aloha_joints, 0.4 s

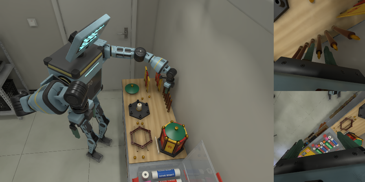R joints 165 52 -132 75 -58 115 -165, 378 -453 592, 0 0 -100, 0 100 0, 110. L joints 95 29 -110 41 105 -74 -5, 606 366 146, 0 0 -100, 27 96 0, 31. Torso joints 516. Base. Camera 733 -779 1273, -24 65 -72, 92 39 4
[1.655, 0.512, -1.928, 0.722, 1.835, -1.288, -0.091, 0.28, 2.878, 0.904, -2.297, 1.304, -1.019, 2.011, -2.874, 1.00, 0.516, 0.000, 0.000, 0.000]

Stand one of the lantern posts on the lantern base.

[1.657, 0.513, -1.928, 0.725, 1.835, -1.290, -0.090, 0.00, 2.878, 0.904, -2.297, 1.304, -1.019, 2.011, -2.874, 1.00, 0.516, 0.000, 0.000, 0.000]
